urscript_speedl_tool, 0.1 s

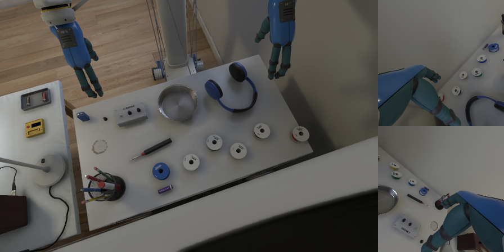R -262 460 321, 0 100 0, 21 0 -98, 96, tips 15 -12 123, 21 106 124, 4 106 125. L 190 431 351, 0 100 0, -21 0 98, 96, tips 15 12 123, 21 -106 124, 4 -106 125. Base. Camera 708, -2 94 35, 100 2 0

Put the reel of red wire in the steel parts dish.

speedl(in_tool([-0.001, 0.005, -0.004, 0.00, 0.00, 0.00]), a=5) # right
rq_move(0) # right
set_thumb([0.000, 0.000, 0.000]) # right
set_index([0.000, 0.000, 0.000]) # right
set_middle([0.000, 0.000, 0.000]) # right
speedl(in_tool([-0.005, 0.002, 0.004, 0.00, 0.01, 0.00]), a=5) # left
rq_move(0) # left
set_thumb([0.000, 0.000, 0.000]) # left
set_index([0.000, 0.000, 0.000]) # left
set_middle([0.000, 0.000, 0.000]) # left
set_base([0.000, 0.000, 0.00])
